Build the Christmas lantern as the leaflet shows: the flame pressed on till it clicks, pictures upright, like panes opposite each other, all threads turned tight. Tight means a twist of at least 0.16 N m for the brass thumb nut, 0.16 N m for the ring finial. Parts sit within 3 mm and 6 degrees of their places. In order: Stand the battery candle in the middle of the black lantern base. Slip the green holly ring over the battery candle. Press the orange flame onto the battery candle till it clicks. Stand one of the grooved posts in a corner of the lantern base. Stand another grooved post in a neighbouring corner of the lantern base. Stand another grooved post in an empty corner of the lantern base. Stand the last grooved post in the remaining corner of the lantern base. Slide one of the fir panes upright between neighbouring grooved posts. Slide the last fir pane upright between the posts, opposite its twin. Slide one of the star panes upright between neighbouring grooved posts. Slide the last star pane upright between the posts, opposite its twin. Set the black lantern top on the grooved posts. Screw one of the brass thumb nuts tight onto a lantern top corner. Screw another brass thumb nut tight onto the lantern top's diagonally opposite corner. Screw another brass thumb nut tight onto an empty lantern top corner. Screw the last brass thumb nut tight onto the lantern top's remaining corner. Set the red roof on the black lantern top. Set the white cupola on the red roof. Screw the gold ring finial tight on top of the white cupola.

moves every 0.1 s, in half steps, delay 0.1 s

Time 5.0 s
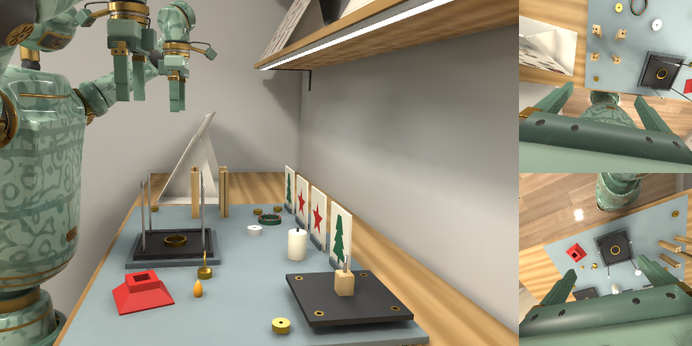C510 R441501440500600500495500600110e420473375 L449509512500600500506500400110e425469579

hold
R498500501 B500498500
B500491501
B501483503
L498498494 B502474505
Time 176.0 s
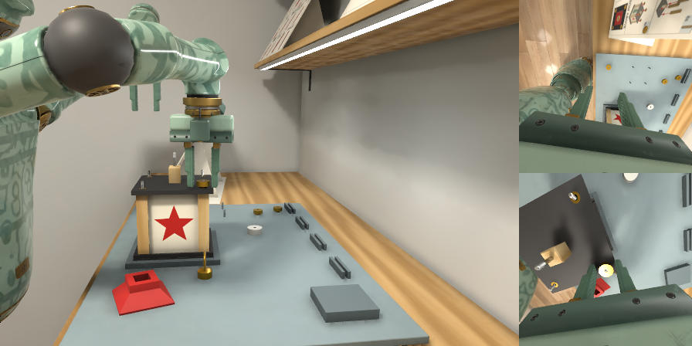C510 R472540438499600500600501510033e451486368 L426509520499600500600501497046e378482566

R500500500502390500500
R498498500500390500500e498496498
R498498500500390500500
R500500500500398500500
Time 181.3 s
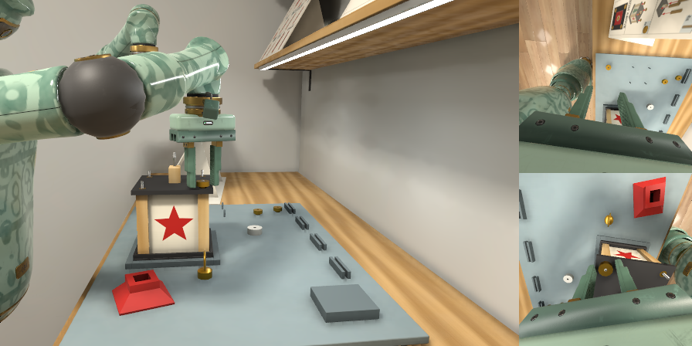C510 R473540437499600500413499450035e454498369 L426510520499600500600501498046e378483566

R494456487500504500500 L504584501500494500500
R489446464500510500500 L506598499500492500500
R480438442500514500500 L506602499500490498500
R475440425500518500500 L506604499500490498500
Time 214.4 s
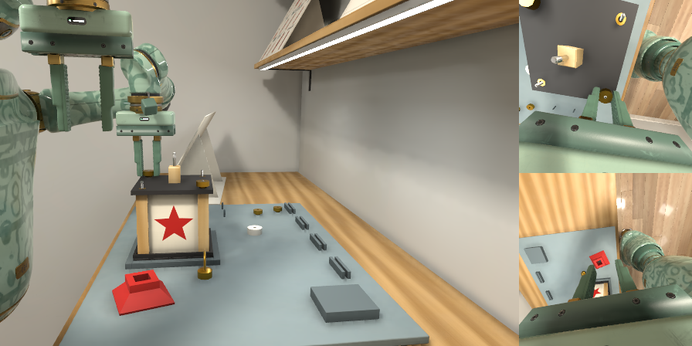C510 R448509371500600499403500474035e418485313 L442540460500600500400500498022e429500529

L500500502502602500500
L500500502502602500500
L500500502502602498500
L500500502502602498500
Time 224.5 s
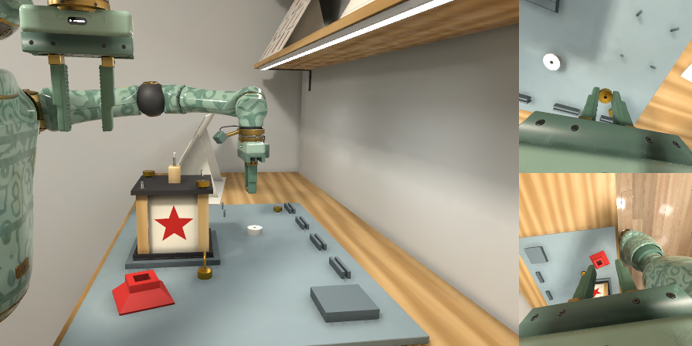C510 R448509371500600499403500474035e418485313 L494557506501600501473499596023e427500533

L454440427500472502500
L455442425498472502500
L453442422498474500500
L453444420500474500500
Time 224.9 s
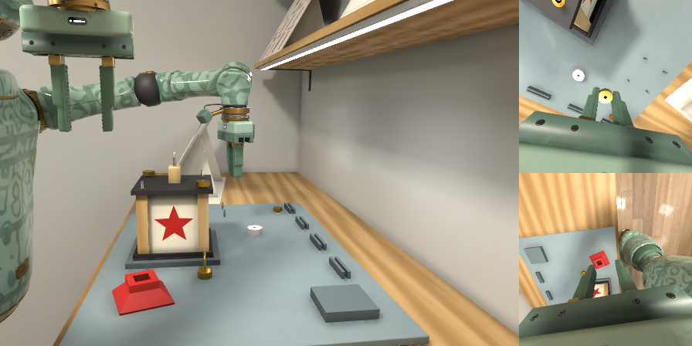C510 R448509371500600499403500474035e418485313 L484544490501600501454499589023e426493533

L452450416500476502500
L452460416500480502500
L456474427498486502500
L462488440498490502500
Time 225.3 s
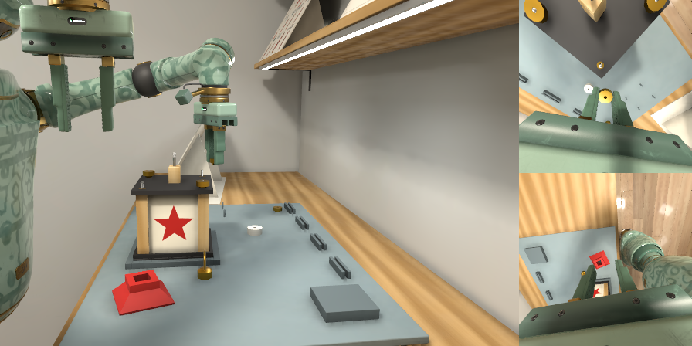C510 R448509371500600499403500474035e418485313 L474535472500600502440499580023e427488527

L474498460
L483502475
L492502489
hold
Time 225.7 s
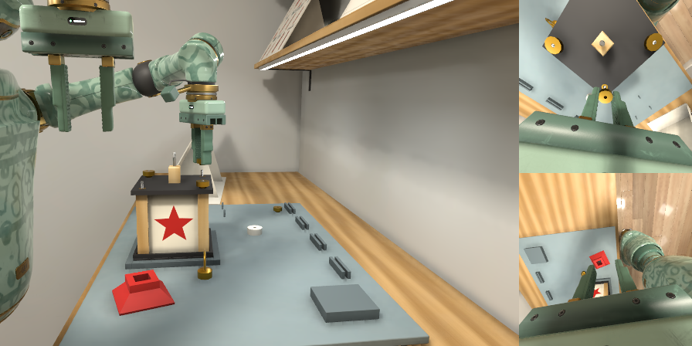C510 R448509371500600499403500474035e418485313 L470534465500600501438499578023e428487523

L498500500
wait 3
L500504500
L500508500
L500510500
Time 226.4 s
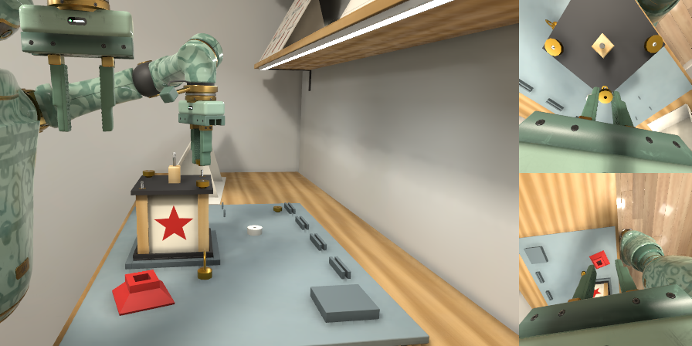C510 R448509371500600499403500474035e418485313 L469535464500600501438499578023e429488523

L500508500
L498508500
L498508500
L498508500
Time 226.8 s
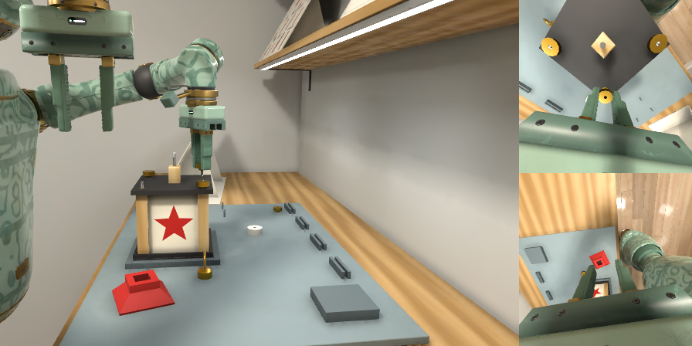C510 R448509371500600499403500474035e418485313 L469537464500600501438499578023e429489523

L498510500
L500510502
L500508502
L498504500
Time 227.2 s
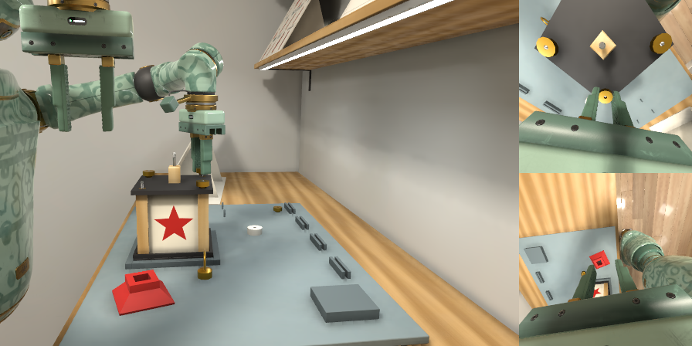C510 R448509371500600499403500474035e418485313 L469539464500600501438499578023e429491524

hold
L500500500
hold
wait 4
L498500500500544498500
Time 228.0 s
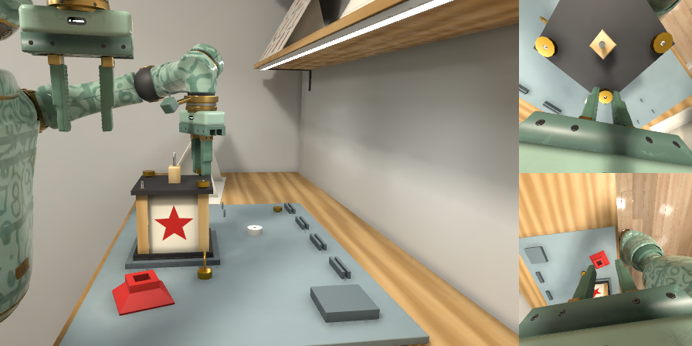C510 R448509371500600499403500474035e418485313 L469540464500600501438499578023e429491524

L498500500500588498500
L498500500502602500500
L498500500502602500500
L500500500500604500500
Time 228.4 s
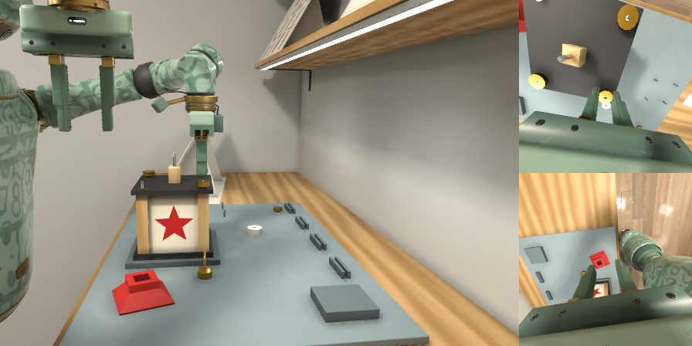C510 R448509371500600499403500474035e418485313 L469540464500600501494499600022e429488524

L500500500500604500500
L500500500502604500500
L500500500502604500500
L500500500502604500500
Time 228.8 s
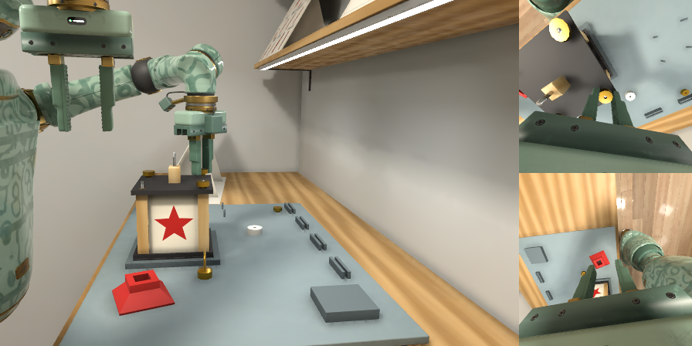C510 R448509371500600499403500474035e418485313 L469540465500600501566499575022e428485523

L500500500502604500500
L500500500500602500500
L500500500500602500500
L500500500502604500500
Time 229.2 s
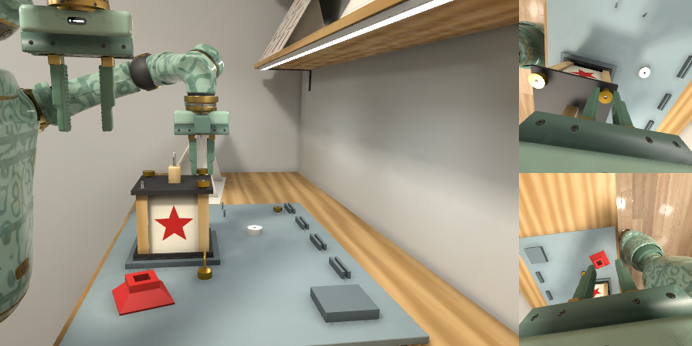C510 R448509371500600499403500474035e418485313 L470540465500600501600500507022e427483523

L500500500502604500500
L500500498500604500500
L500500498500604500500
L500500498500604500500
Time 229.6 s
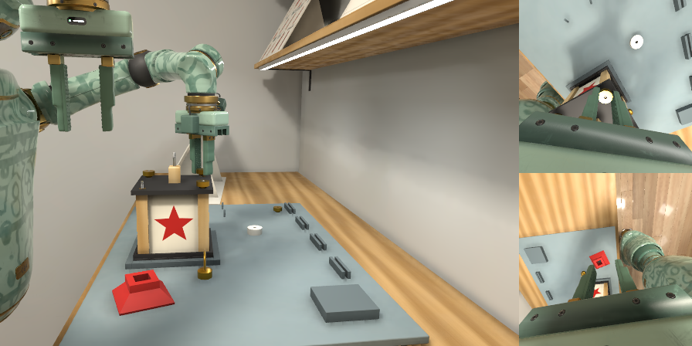C510 R448509371500600499403500474035e418485313 L470540465500600501576500435022e427481522

L500500498502604500500
L500500498502604500500
L498500500500596500500
L498500500500560500500
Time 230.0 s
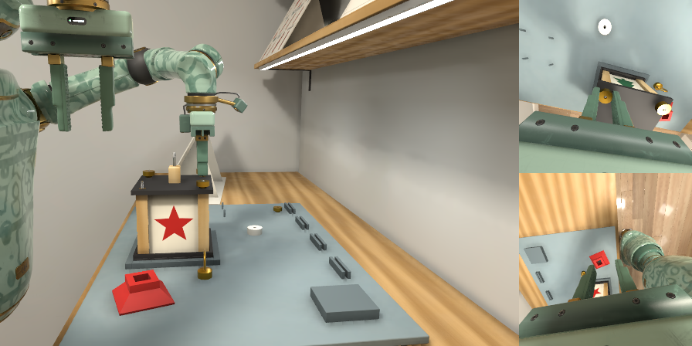C510 R448509371500600499403500474035e418485313 L470540464500600501508501400022e426480522

L498500500502522500500
hold
hold
L500500500500490500511
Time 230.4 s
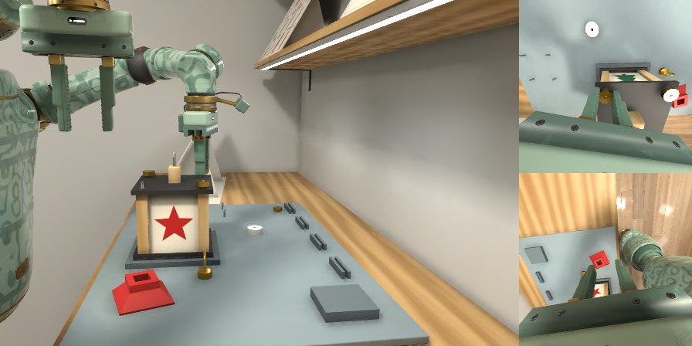C510 R448509371500600499403500474035e418485313 L470540464501600501490501401022e426479522

L500500500500474500500
L500500500500440500500
L498498500500408500500
L498498500500392500500
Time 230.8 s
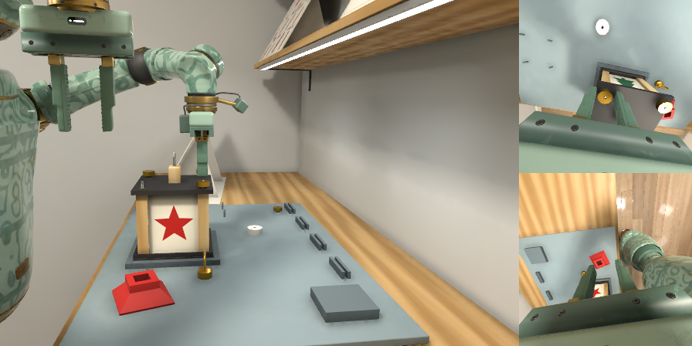C510 R448509371500600499403500474035e418485313 L470540464500600501522501403033e426480522

L498498500500390500500
L500500502500390500500e503514507
L500500502498388500500
L498500500498390498500
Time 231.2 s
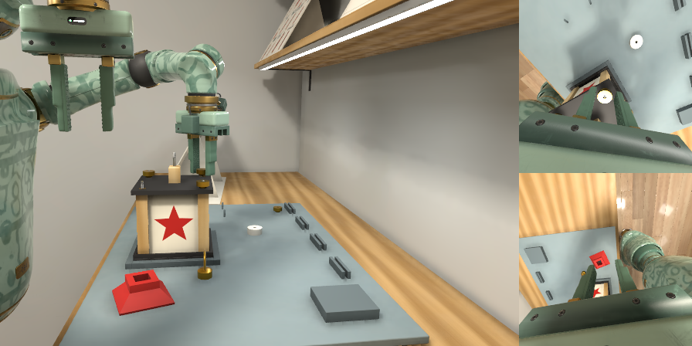C510 R448509371500600499403500474035e418485313 L470540465500600501587501451033e427481522

L498500500500390498500
L498498500500390500500
L498498500500390500500
L498498500500390500500
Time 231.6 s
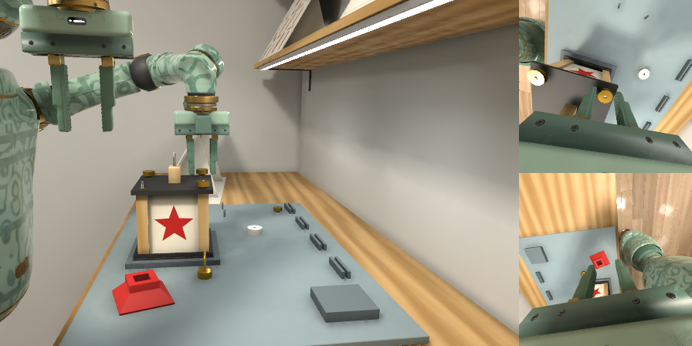C510 R448509371500600499403500474035e418485313 L470540464500600501595500531033e427483523

L498500500498388498500
L498500500498390498500
L498498502500390500500
L500498500500390500500
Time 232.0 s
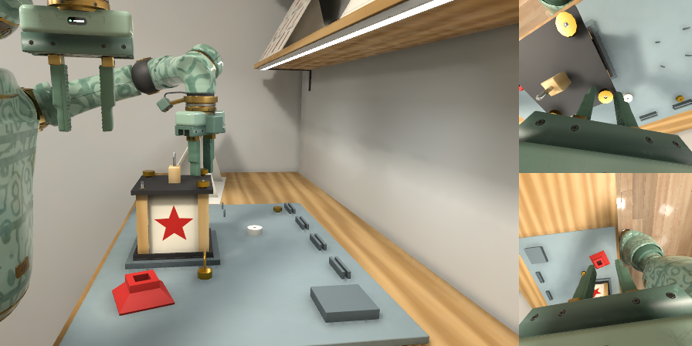C510 R448509371500600499403500474035e418485313 L470540464501600501550499586033e428486523

L500498500500388500500
L498500500500390500500
L498500500500390500500e506520501
L498500500500390498500
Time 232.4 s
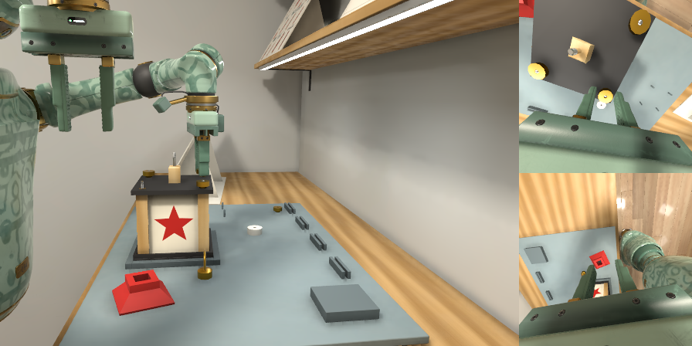C510 R448509371500600499403500474035e418485313 L470539464500600501470499595033e429488523

L500498500500390498500
L498498500498390500500
L498500500498390500500
L500500500500390500500
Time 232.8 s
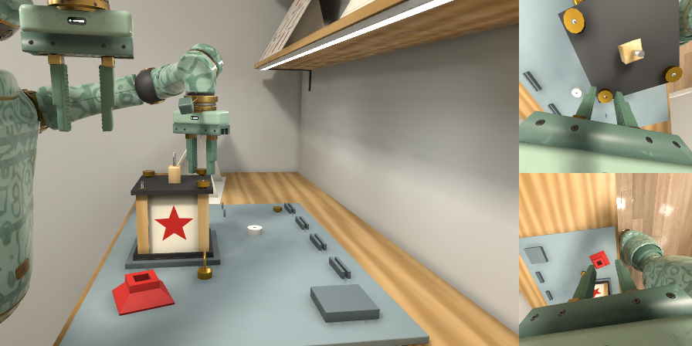C510 R448509371500600499403500474035e418485313 L469539464500600500405500532033e430492524

L500498500500390500500
L500498498500390500500
L498500500500398500500
L498500500500436500500
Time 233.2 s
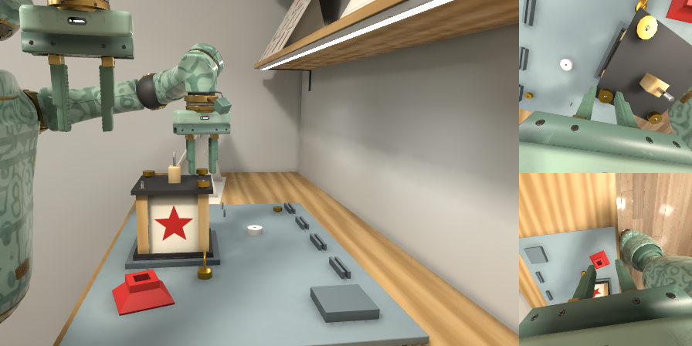C510 R448509371500600499403500474035e418485313 L470539464500600501412501452033e431496524

L498500500500478500467
L500498500500506500500
L498498500500526500500
L498498500500558500500
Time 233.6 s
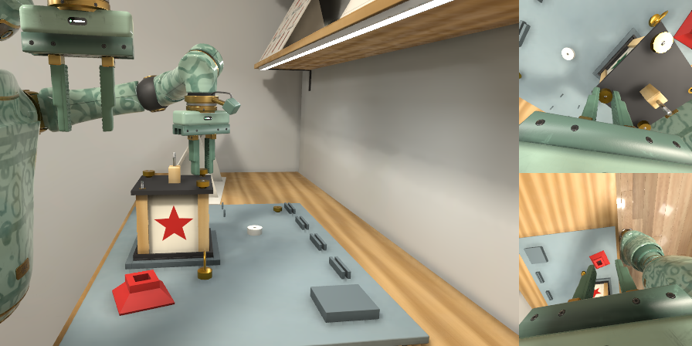C510 R448509371500600499403500474035e418485313 L470539464500600501421501438022e431497523

L498498500500586500500e498494502
L498498500500600500500
L498498500500602500500
L498500500502604500500
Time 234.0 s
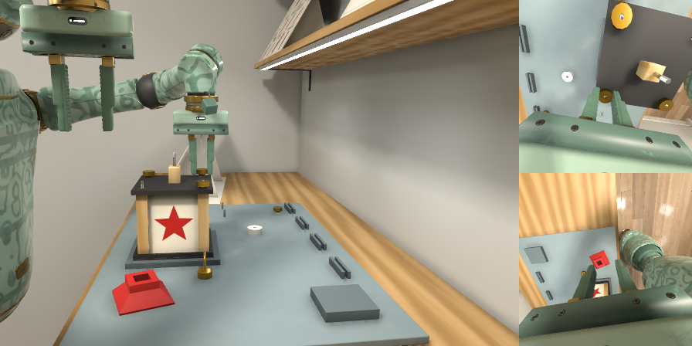C510 R448509371500600499403500474035e418485313 L470539464500600501400500500022e430495524

L498500500502604500500
L498500502500602500500
L498500502502602500500
L500500502502602500500
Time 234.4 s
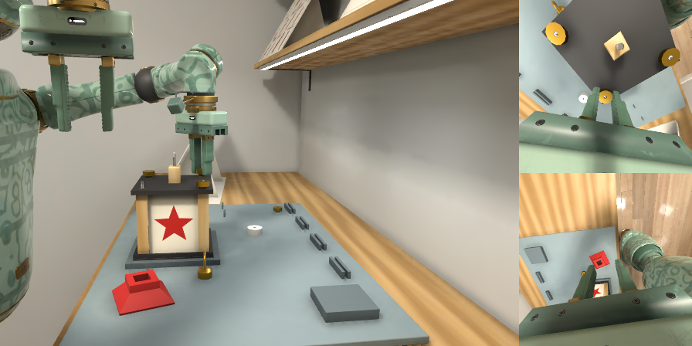C510 R448509371500600499403500474035e418485313 L469540464500600501429500571022e429491524

L500500500502602500500
L500500500502604500500
L500500500502604500500
L500500500502604500500
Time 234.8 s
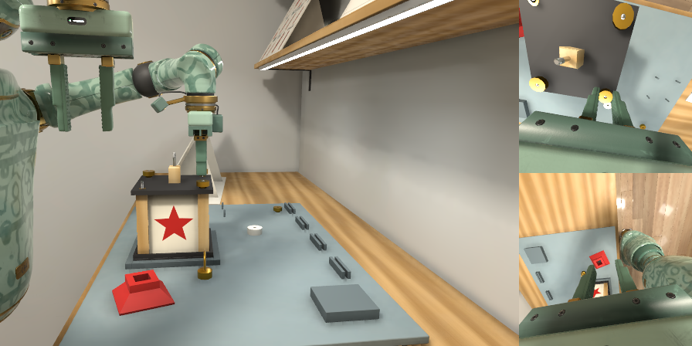C510 R448509371500600499403500474035e418485313 L469540464500600501499499600022e428488524

L500500500502602500500
L500500500502602500500
L500500500502604500500
L500500500502604500500
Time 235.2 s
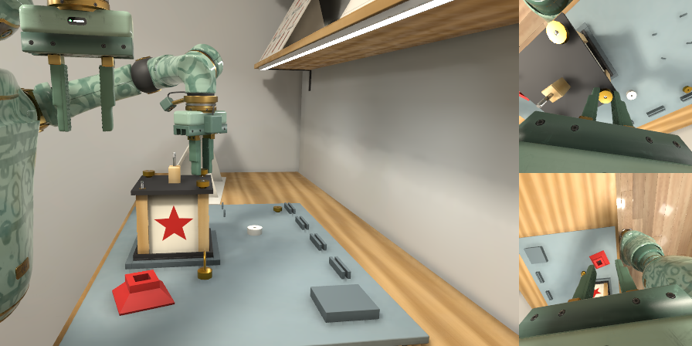C510 R448509371500600499403500474035e418485313 L469540465500600500569500572022e428485523

L500500500502602500500
L500500500502604500500
L500500498502604500500
L500500498502604500500
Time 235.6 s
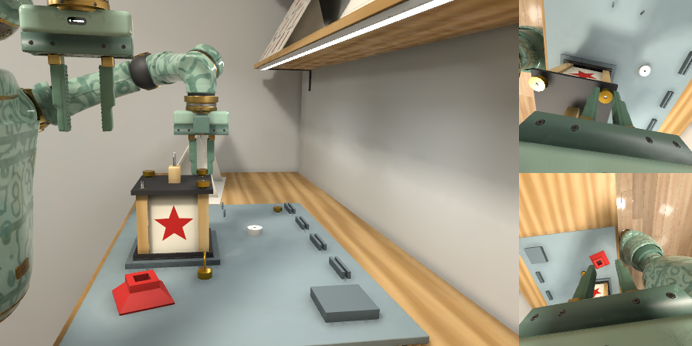C510 R448509371500600499403500474035e418485313 L470540465500600501600500503022e427483523

L500500498500604500500
L500500498500604500500
L500500498502602500500
L500500498502602500500
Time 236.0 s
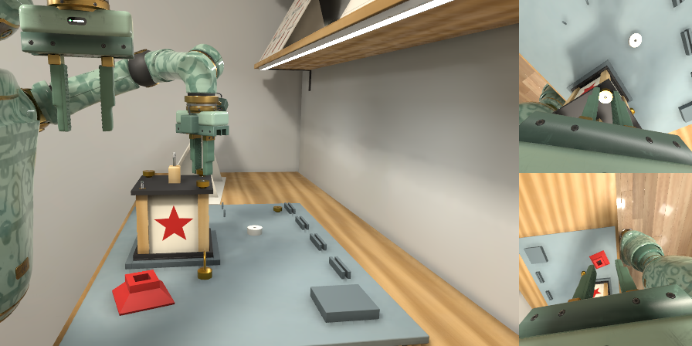C510 R448509371500600499403500474035e418485313 L470540465500600501573500432022e426481522

L500500498500604500500
L498500498500604500500
L498500500502596500500
L498500500502560500500
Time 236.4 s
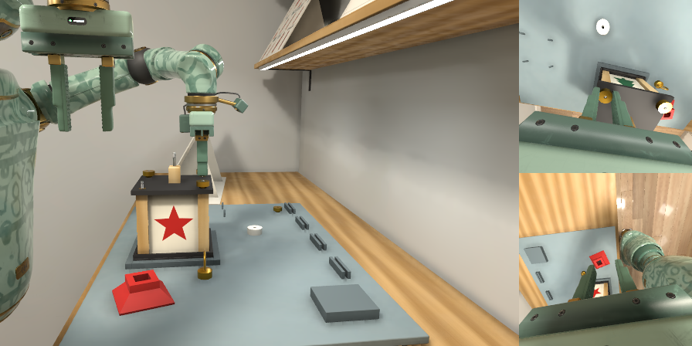C510 R448509371500600499403500474035e418485313 L470540464500600501505501400022e426479522

hold
L498500500502504500500
hold
hold
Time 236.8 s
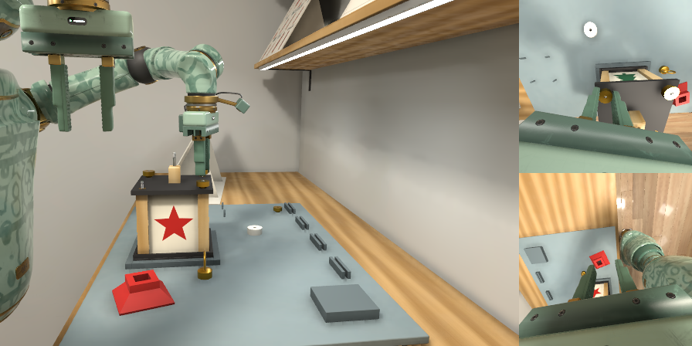C510 R448509371500600499403500474035e418485313 L470540464500600501487501401022e426479522

L498500500502490500511
L498500500500474500500
L500500500500440500500
L500498500500408500500
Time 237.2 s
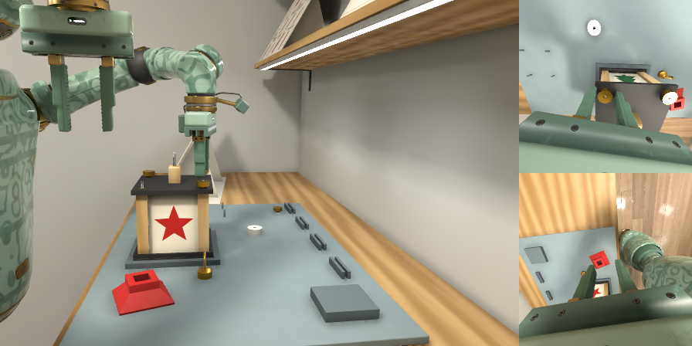C510 R448509371500600499403500474035e418485313 L470540464500600500501500400033e426479522

L500498500500392500500
L500500502500390500500e503512505
L498500502500390500500
L498498502500390498500
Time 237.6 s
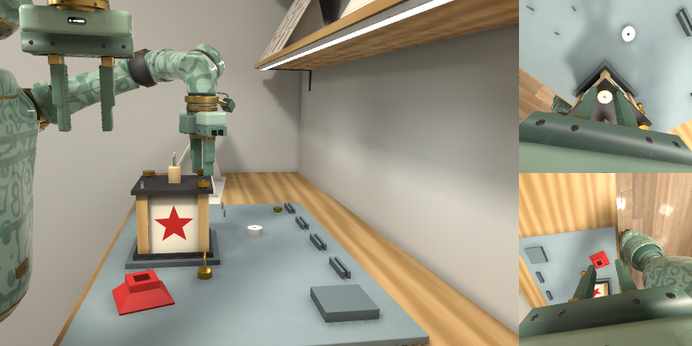C510 R448509371500600499403500474035e418485313 L470540464500600501572501431033e426481522

L498498500500388498500
L498500500500390500500
L498500500498390500500
L500500500498390498500
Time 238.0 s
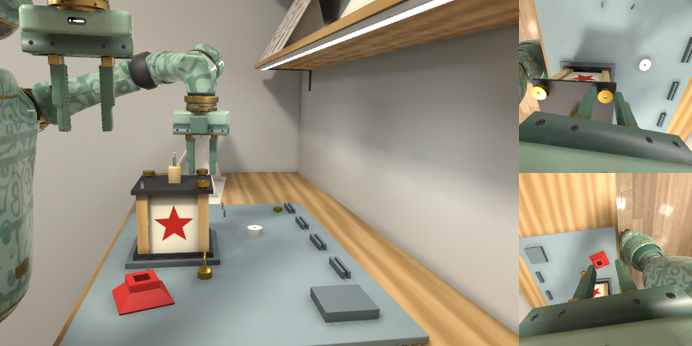C510 R448509371500600499403500474035e418485313 L470540464500600501600500507033e427482522

L498498500500390498500
L498498500500390500500
L498500500500388500500
L498500500498388500500
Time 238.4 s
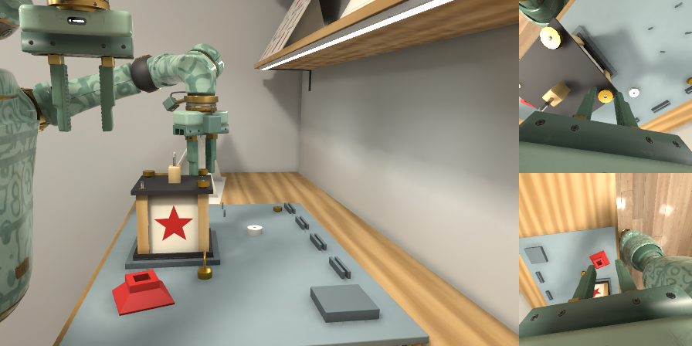C510 R448509371500600499403500474035e418485313 L470540464500600501562499579033e428484523

L498498500498390498500e503518507
L498500500500390500500
L500500500500390500500
L500498500500390500500
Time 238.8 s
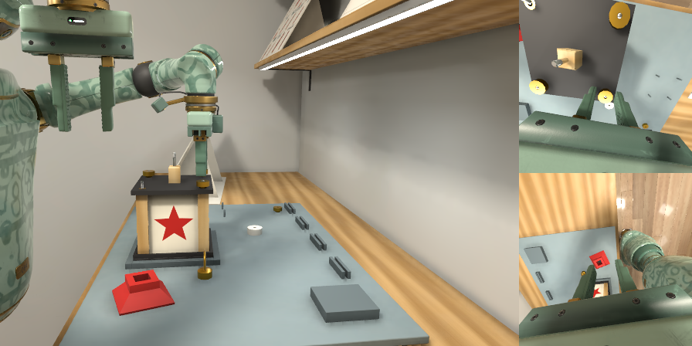C510 R448509371500600499403500474035e418485313 L469540464500600501493499600033e428488524

L498500500500390500500
L498500500500390500500
L498500500500390500500
L500498500500390498500
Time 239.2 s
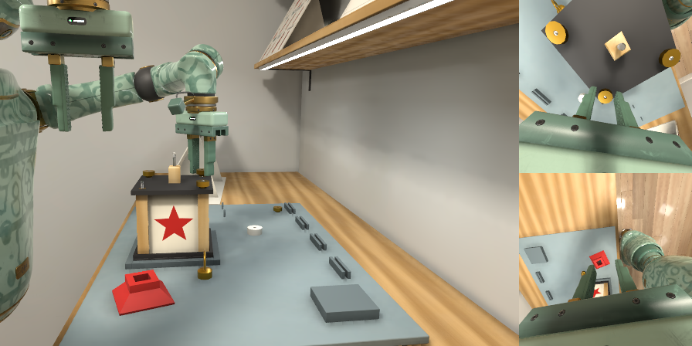C510 R448509371500600499403500474035e418485313 L469540464500600501416499554033e429491524

L500498500500390498500
L498500500500390500500
L498500500498390500500e506526499
L500500500498396500500
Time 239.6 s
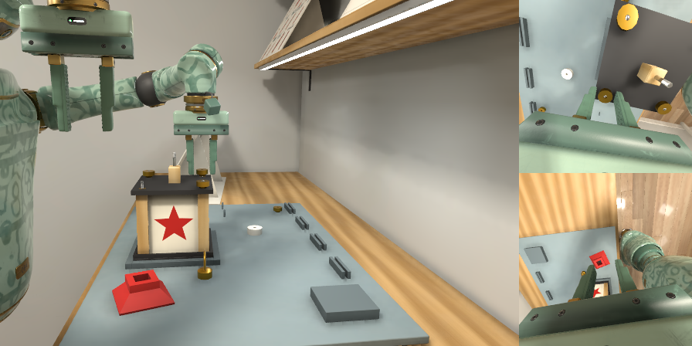C510 R448509371500600499403500474035e418485313 L469540464500600501403500474033e430494524

L500500500500434500500
L498498500500478500467
L498498500500508500500
L498500500500526500500
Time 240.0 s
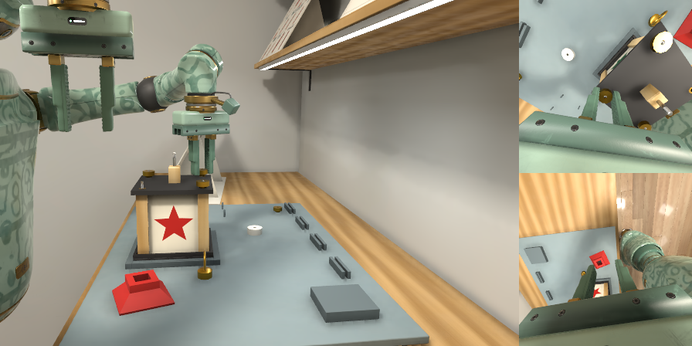C510 R448509371500600499403500474035e418485313 L470540464500600501420501439023e431497523

L498500500500558500500
L498500500502588500500
L498500500502600500500
L498500500502602500500
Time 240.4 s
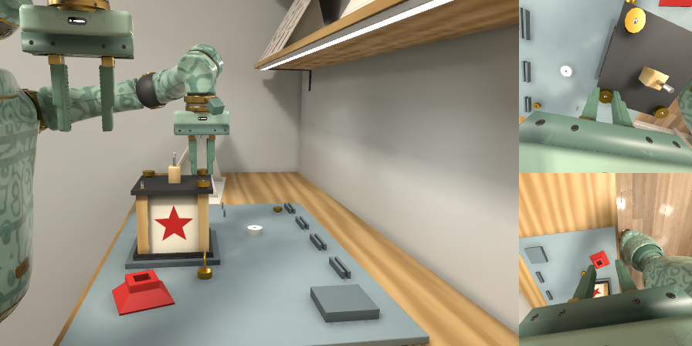C510 R448509371500600499403500474035e418485313 L470540464500600501401500485022e430495524

L498500500502604500500
L498500500502602500500
L500500500502602500500
L500500502502604500500
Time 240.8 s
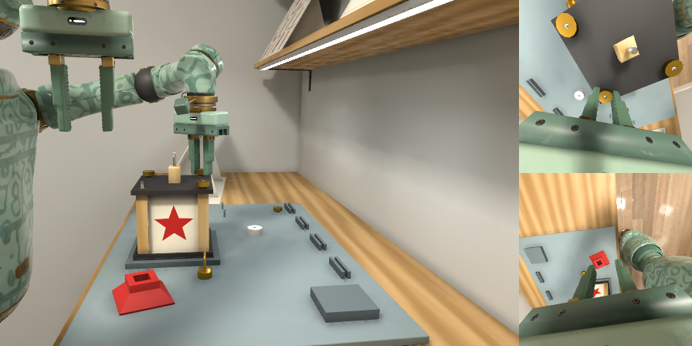C510 R448509371500600499403500474035e418485313 L469540464500600501419500558022e429491524

L500500500502602500500
L500500500502602500500
L500500500502602500500
L500500500502604500500
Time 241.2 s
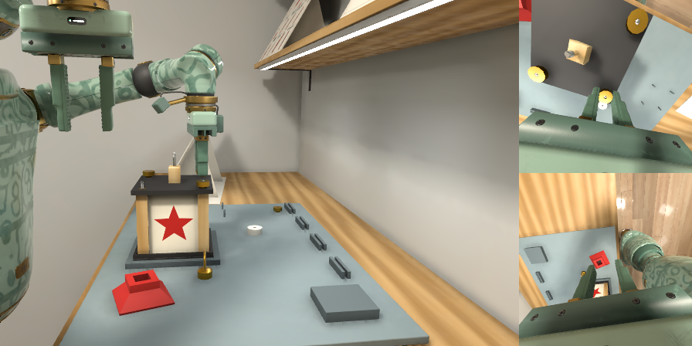C510 R448509371500600499403500474035e418485313 L469540464500600500483500598022e428488524

L500500500502604500500
L500500500502604500500
L502500500502604500500
L502500500502604500500
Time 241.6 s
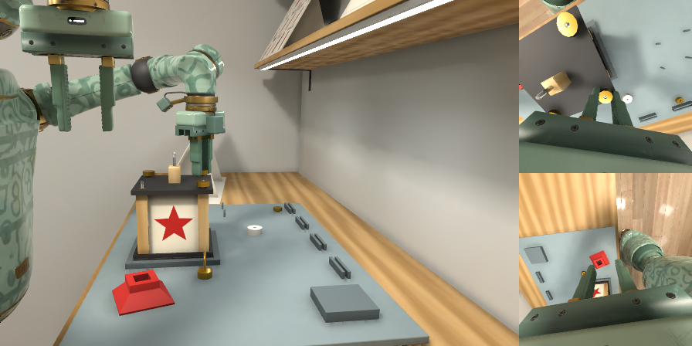C510 R448509371500600499403500474035e418485313 L469540465500600501557500582022e428485523

L500500500502602498500
L500500498500602500500
L500500498500604500500
L500500498500604500500
